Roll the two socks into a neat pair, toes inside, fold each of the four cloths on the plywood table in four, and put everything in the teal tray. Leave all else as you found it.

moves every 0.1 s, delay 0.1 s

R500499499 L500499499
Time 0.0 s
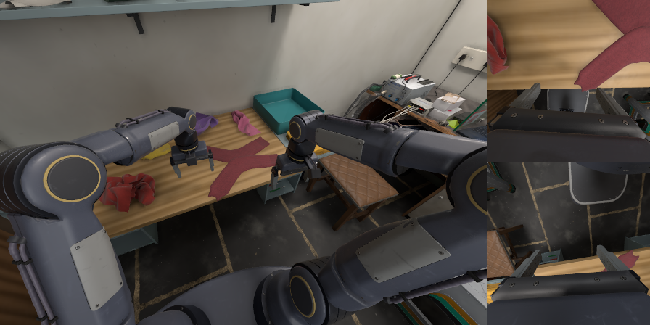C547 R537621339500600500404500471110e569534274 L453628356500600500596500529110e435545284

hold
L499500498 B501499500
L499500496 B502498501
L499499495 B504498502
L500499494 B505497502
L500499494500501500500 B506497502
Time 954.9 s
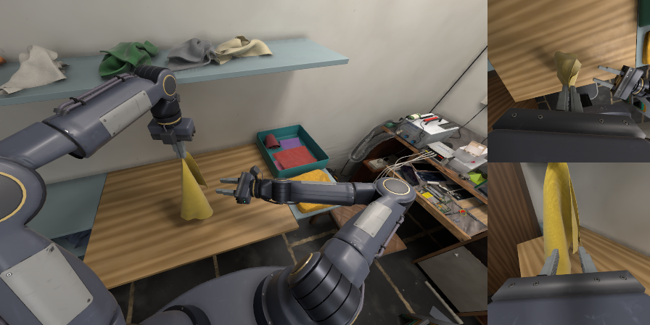C547 R474637348405521522523500597039e605610319 L449599349500600500600500495002e422543275

hold
hold
hold
hold
hold
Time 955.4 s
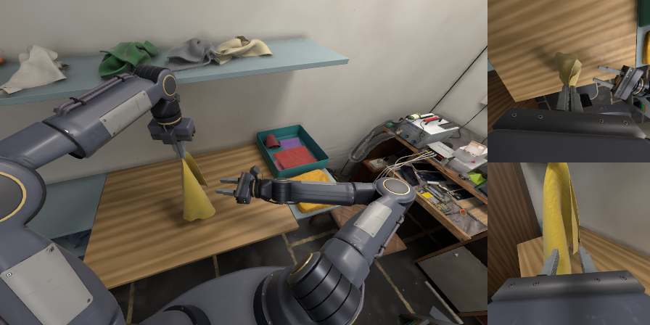C547 R474637348405521522523500597039e605610319 L449599349500600500600500495002e422543275

hold
hold
hold
hold
hold
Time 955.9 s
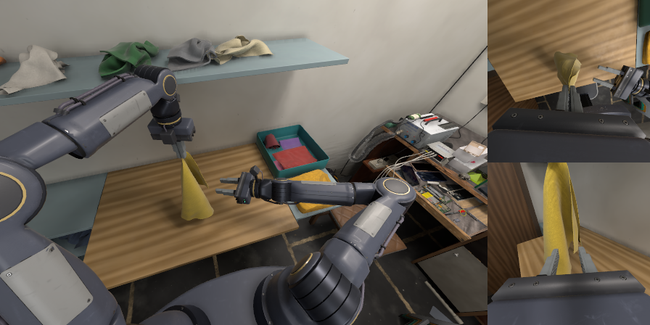C547 R474637348405521522523500597039e605610319 L449599349500600500600500495002e422543275

hold
hold
hold
hold
hold
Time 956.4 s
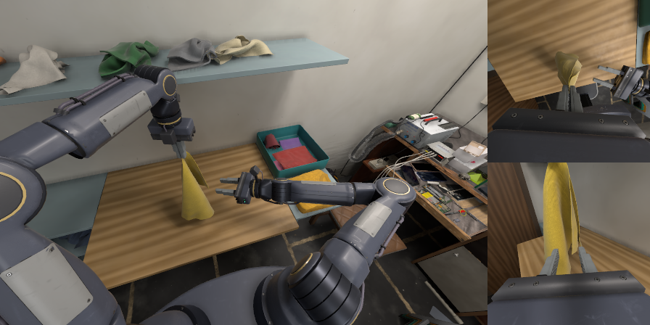C547 R474637348405521522523500597039e605610319 L449599349500600500600500495002e422543275

hold
hold
hold
hold
hold
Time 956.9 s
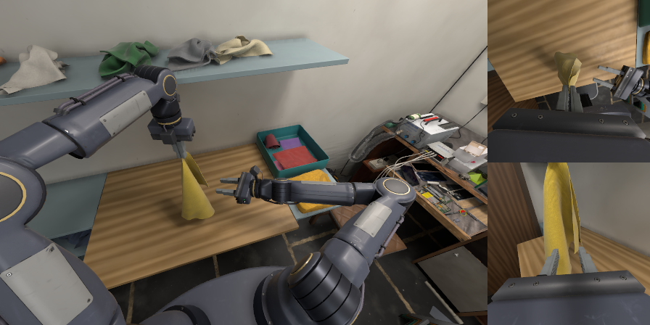C547 R474637348405521522523500597039e605610319 L449599349500600500600500495002e422543275

hold
hold
hold
L499499497498503501500
L499499496496507501500
L499498496495510501500
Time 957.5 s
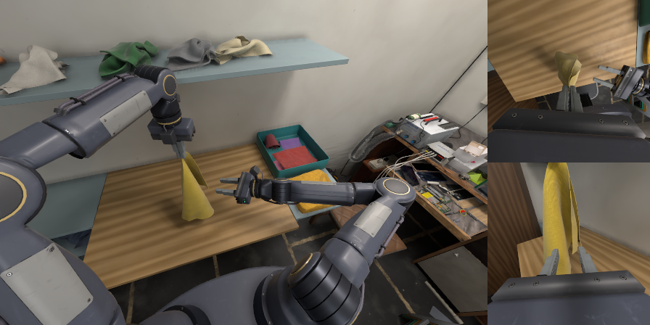C547 R474637348405521522523500597039e605610319 L449599349499600498600501492002e422543276

L499498495495510501500
L499499495496509501500
L499499495496509501500
L499498495496509502500
L499498496495510502500
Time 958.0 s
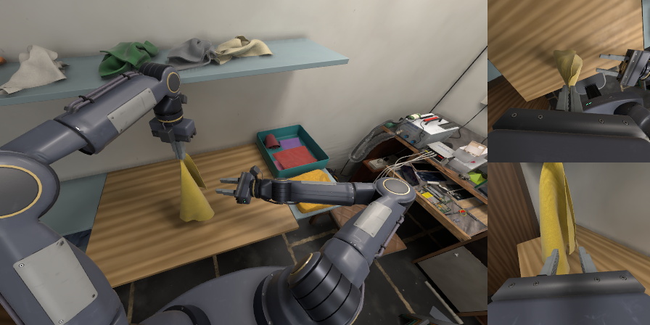C547 R474637348405521522523500597039e605610319 L448599347497599490597501475002e423545280

L500498496495510501500
L500498495496509501500
L499499495496509501500
R499499498 L499499495496509501500e500505508
L499499497497505501500
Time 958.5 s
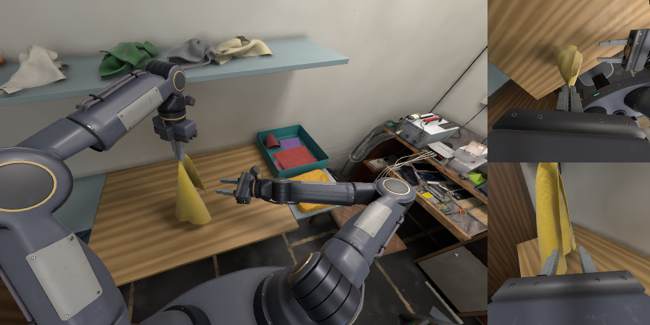C547 R474637348405521522523500597039e605610319 L448598346492598484591500460002e425546282

L499499498
hold
hold
hold
hold
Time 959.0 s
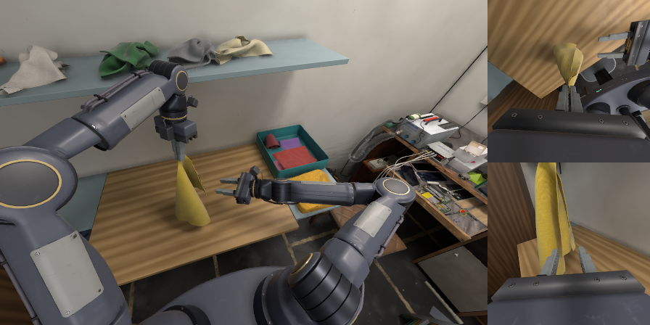C547 R474637347405521522523500597039e605610319 L448598345491598481590500456002e424547283

L498499498
hold
hold
L500500499500501500500
hold
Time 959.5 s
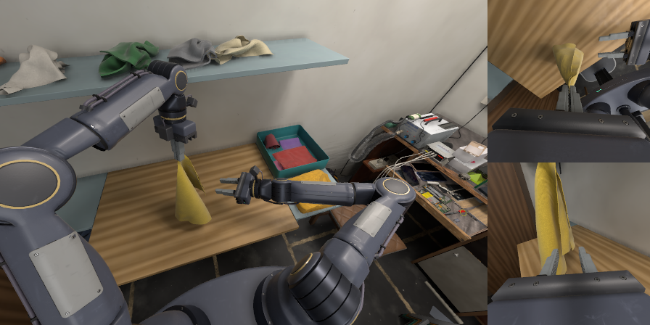C547 R474637347405521522523500597039e605610319 L448598345491598481590500456002e424547283

hold
hold
L499499498
hold
hold
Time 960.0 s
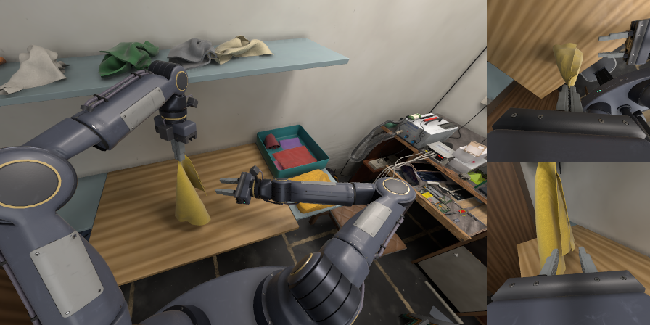C547 R474637347405521522523500597039e605610319 L448598345490598481589500455002e424547283

hold
hold
hold
hold
hold
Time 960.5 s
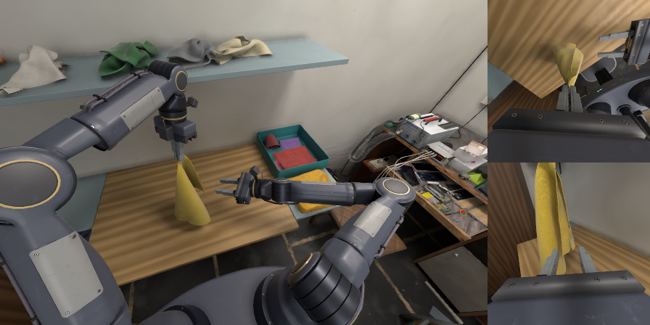C547 R474637347405521522523500597039e605610319 L448598345490598481589500455002e424547283

hold
R494503499501502500500
R488507498501505501500
R485507498501506502500
R484507500501507502500
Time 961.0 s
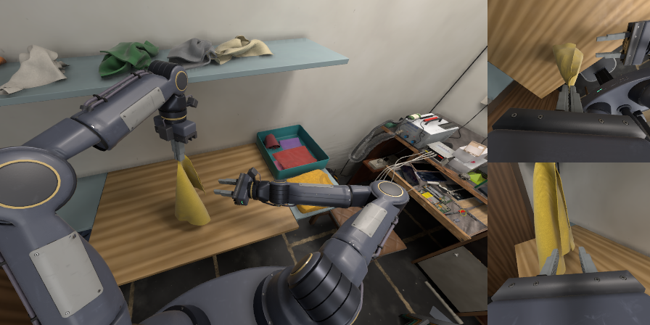C547 R471639347406520526527500596039e603623321 L448598345490598481589500455002e424547283

R484506500500507501500
R484505500500506501497
R484504501501504501497
R484504503
R484504504500500500500
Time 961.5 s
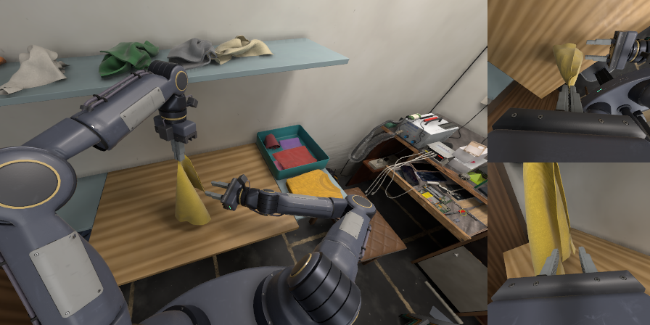C547 R463642348408518535536500593036e595641324 L448598345490598481589500455002e424547283

R484503505
R483502506
R484501506
R490500503
hold
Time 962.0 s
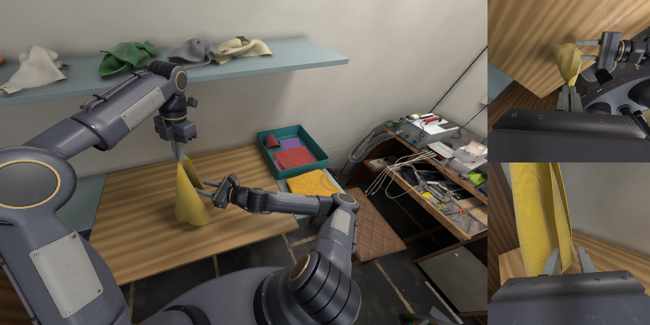C547 R455643351408518535536500593036e586644329 L448598345490598481589500455002e424547283

R500499499
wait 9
R499500500500500500495
R498500501500500500492
hold
R498499500
